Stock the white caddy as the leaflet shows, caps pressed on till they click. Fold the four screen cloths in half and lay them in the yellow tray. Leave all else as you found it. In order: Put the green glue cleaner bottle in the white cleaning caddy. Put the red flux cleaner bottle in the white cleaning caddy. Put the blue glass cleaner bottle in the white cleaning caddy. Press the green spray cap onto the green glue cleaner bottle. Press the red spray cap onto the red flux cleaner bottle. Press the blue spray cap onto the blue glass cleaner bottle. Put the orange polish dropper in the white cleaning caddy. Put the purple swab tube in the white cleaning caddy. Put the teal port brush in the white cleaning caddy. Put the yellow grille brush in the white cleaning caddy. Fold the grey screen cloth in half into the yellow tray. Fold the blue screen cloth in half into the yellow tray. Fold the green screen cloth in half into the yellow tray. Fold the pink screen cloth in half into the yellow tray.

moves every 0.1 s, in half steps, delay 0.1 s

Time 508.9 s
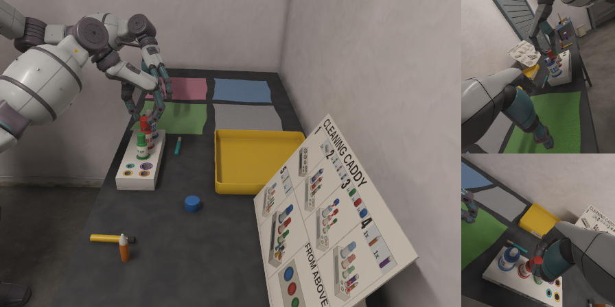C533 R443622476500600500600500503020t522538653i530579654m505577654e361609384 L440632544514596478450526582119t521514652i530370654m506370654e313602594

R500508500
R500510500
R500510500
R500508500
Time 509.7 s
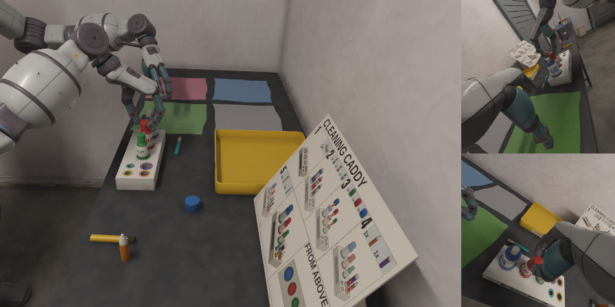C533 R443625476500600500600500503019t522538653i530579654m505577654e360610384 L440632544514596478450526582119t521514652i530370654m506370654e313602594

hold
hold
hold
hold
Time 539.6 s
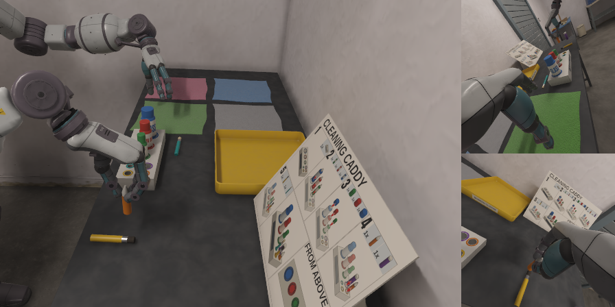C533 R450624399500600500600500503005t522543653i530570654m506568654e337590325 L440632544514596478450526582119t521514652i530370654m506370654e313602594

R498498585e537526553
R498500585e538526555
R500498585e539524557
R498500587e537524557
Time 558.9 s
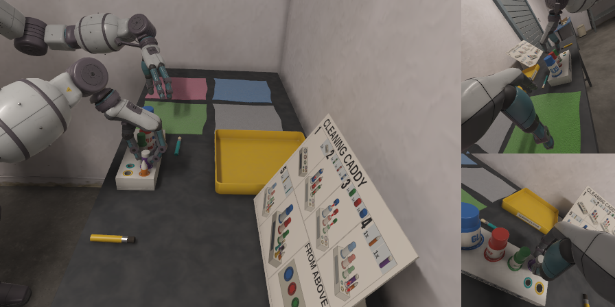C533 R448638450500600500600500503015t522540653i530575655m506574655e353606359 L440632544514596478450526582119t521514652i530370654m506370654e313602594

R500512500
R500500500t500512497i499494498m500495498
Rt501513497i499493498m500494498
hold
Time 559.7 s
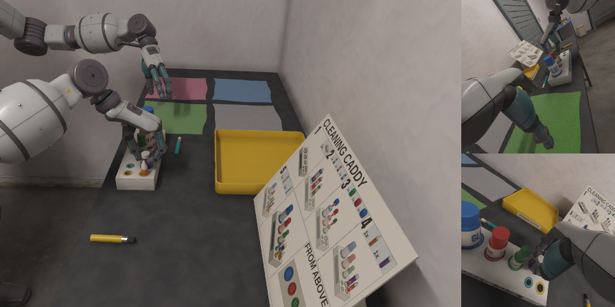C533 R448638450500600500600500503014t522540653i530575654m505573655e353606360 L440632544514596478450526582119t521514652i530370654m506370654e313602594

Rt500504499i500498499m500498499
Rt500499500i500501500m500501500
hold
Ri500501500m500501500
Rt500499500i500501500m500501500
Rt500498500i500502500m500502500
Rt500494500i500506500m500508500
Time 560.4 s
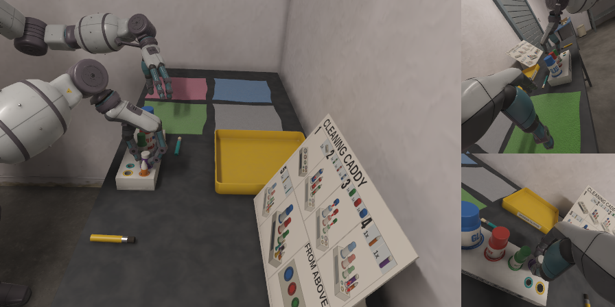C533 R448638450500600500600500503018t522537653i530577655m505576655e353606360 L440632544514596478450526582119t521514652i530370654m506370654e313602594

Rt500492500i500507500m500510500
Rt500495500i500506500m501507500
hold
hold
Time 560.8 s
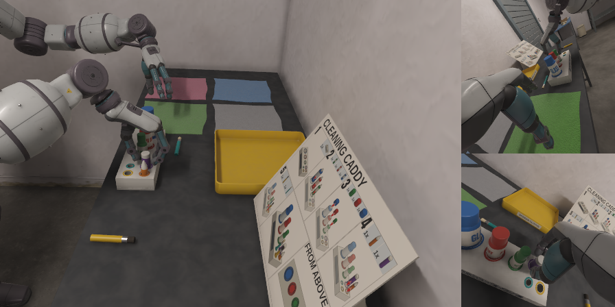C533 R448639450500600500600500503034t522531653i530584655m505585655e353606360 L440632544514596478450526582119t521514652i530370654m506370654e313602594

hold
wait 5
R500484500
R500464500
R502444499
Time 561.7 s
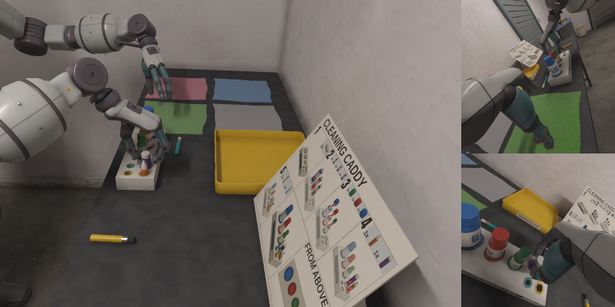C533 R449635450500600500600500503034t522530653i530585655m506585655e354606360 L440632544514596478450526582119t521514652i530370654m506370654e313602594

R502434499
R510434503 L500500500
R520444508
R535460515e538476523
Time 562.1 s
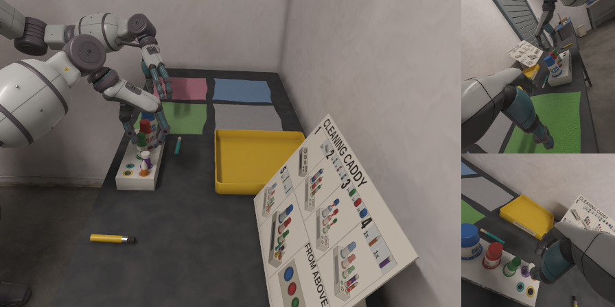C533 R451622450500600500600500503034t522530653i530585655m506585655e359602361 L440632544514596478450526582119t521514652i530370654m506370654e313602594

R550474523e540476531
R562486525e541480539
R565492528e540482543
R564492531
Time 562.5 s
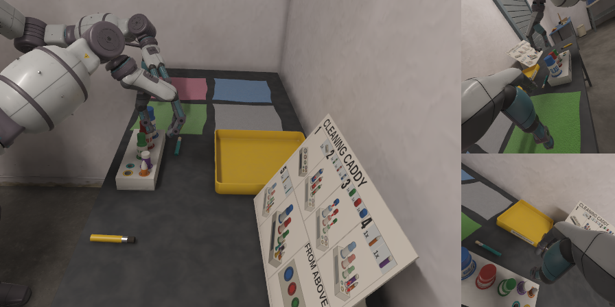C533 R461618455499600500600501503034t522530653i530585655m506585655e365598367 L440632544514596478450526582119t521514652i530370654m506370654e313602594

R557492535
R541500545
R525508555
R510510564
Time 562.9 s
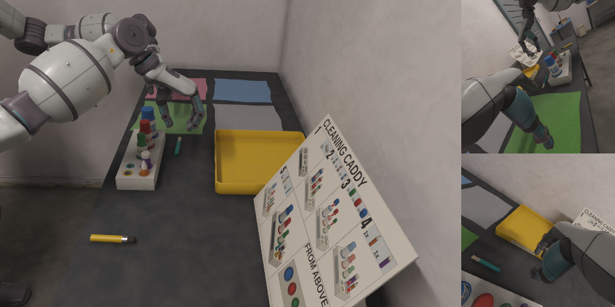C533 R472618465499600500600501503034t522530653i530585655m506585655e374595380 L440632544514596478450526582119t521514652i530370654m506370654e313602594

R499514570
R495516572e509502550
R493516572e509500550
R495514572e508500554
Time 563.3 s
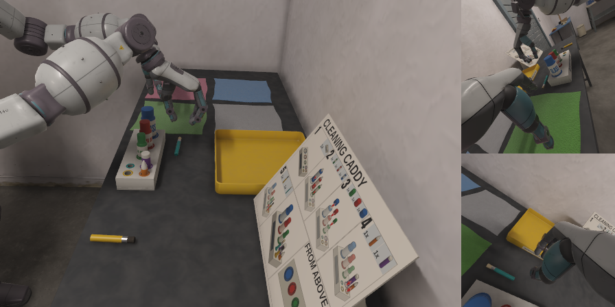C533 R472621478499600500600501503034t522530653i530585655m506585655e376595389 L440632544514596478450526582119t521514652i530370654m506370654e313602594

R495518572e506502555
R494524561
R492532549
R490546531
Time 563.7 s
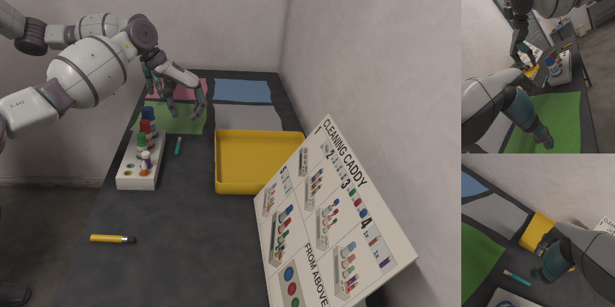C533 R470625492499600499600501503034t522530653i530585655m506585655e377595400 L440632544514596478450526582119t521514652i530370654m506370654e313602594

R488556515
R487560505
R488554502
R492540501e487512494
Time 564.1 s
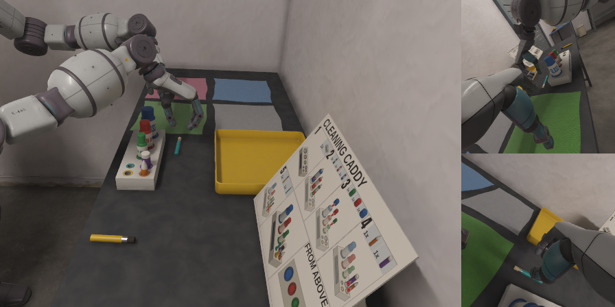C533 R467638495500600499600500503034t522530653i530585655m506585655e373601403 L440632544514596478450526582119t521514652i530370654m506370654e313602594

R492528501e492508494
R496514499e496504495
hold
hold
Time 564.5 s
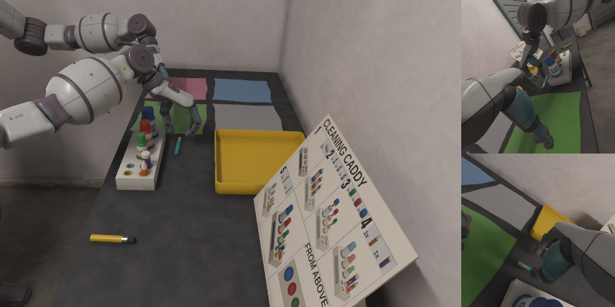C533 R466642495500600500600500503034t522530653i530585655m506585655e372602402 L440632544514596478450526582119t521514652i530370654m506370654e313602594

hold
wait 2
R500504500
R497508499
R497512499
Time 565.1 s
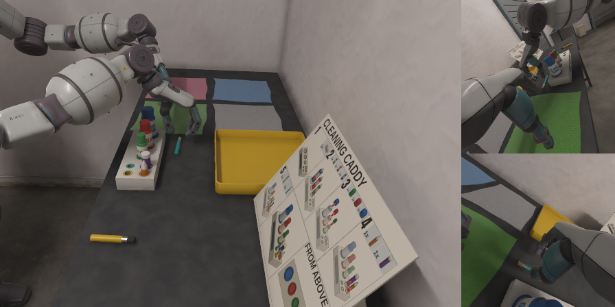C533 R466642495500600500600500503034t522530653i530585655m506585655e371602402 L440632544514596478450526582119t521514652i530370654m506370654e313602594

R497512499
R498512501
R500512500
R500512500
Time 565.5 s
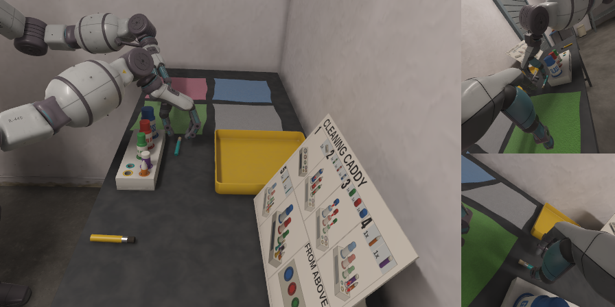C533 R466645495500600500600500503034t522530653i530585655m506585655e371603402 L440632544514596478450526582119t521514652i530370654m506370654e313602594

R500512500
R500514500
R500512500
R500510500
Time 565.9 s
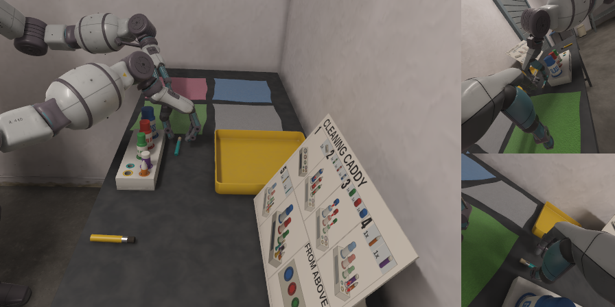C533 R466647495500600500600500503034t522530653i530585655m506585655e370603402 L440632544514596478450526582119t521514652i530370654m506370654e313602594

R500506500
R500506500
R500506500
R500508500
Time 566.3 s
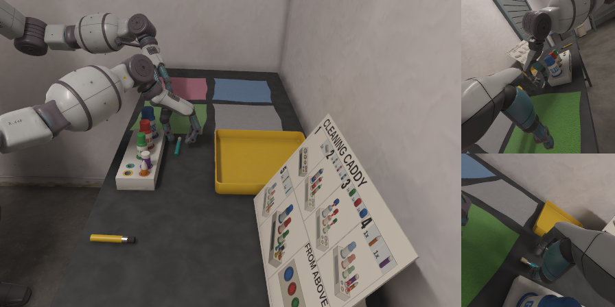C533 R466649495500600500600500503034t522530653i530585655m506585655e369604403 L440632544514596478450526582119t521514652i530370654m506370654e313602594

R500508500
R500508500
R500506500
R500506500
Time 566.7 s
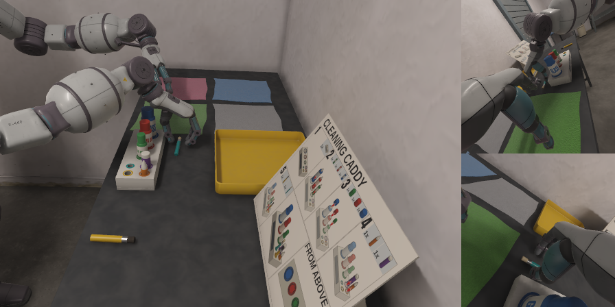C533 R466651495500600500600500503034t522530653i530585655m506585655e369604403 L440632544514596478450526582119t521514652i530370654m506370654e313602594

R500506500
R500508500
R500508500
R500508500t499501500
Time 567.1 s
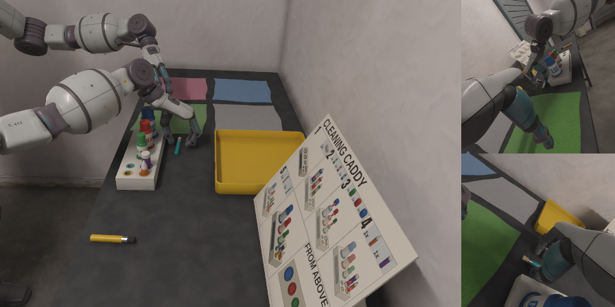C533 R466652495500600500600500503034t522531653i530585655m506585655e369605403 L440632544514596478450526582119t521514652i530370654m506370654e313602594

R500506500
R500500500
hold
hold
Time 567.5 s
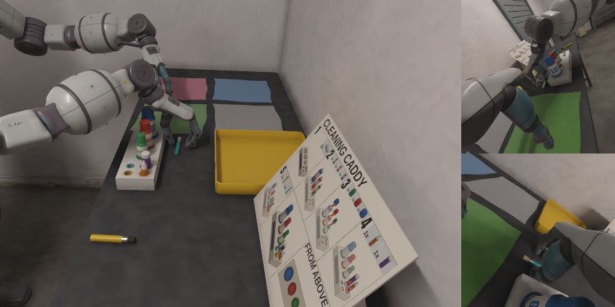C533 R466653495500600500600500503033t521532653i530585655m506585655e369605403 L440632544514596478450526582119t521514652i530370654m506370654e313602594

hold
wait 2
Rt500502500i500498500m500497499
Rt500505500i500495500m500494499
hold
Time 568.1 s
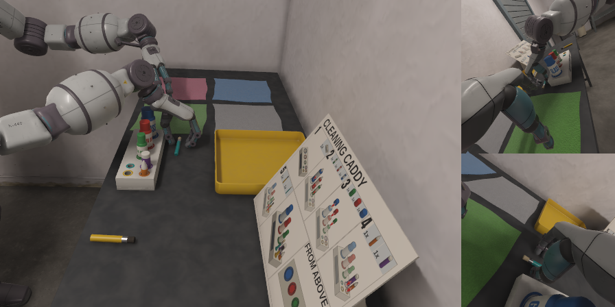C533 R466652495500600500600500503031t521532653i530584655m506583654e369605403 L440632544514596478450526582119t521514652i530370654m506370654e313602594

Rt500505500i500495500m500495500
Rt500505500i500495500m500496500
Rt500505500i500495500m500496500
Rt500505500i500495500m500496500
